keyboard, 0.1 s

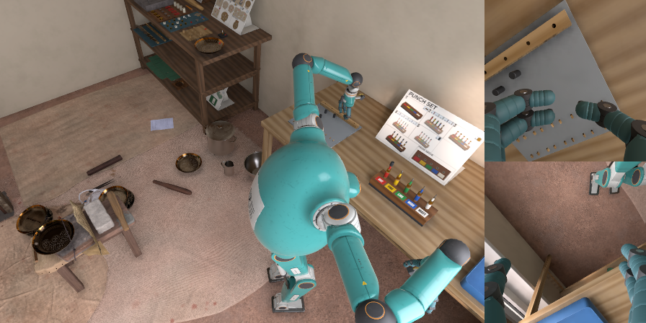R 572 1068 411, 0 100 0, -7 0 100, 126, tips 0 -75 146, 12 74 147, -12 74 147. L 551 1185 1384, 0 100 6, 8 6 -99, 21, tips 0 20 130, 12 -19 131, -12 -18 131. Base. Camera 1306, 0 75 66, 100 0 0

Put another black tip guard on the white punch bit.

L> a8 f3 w21 q2
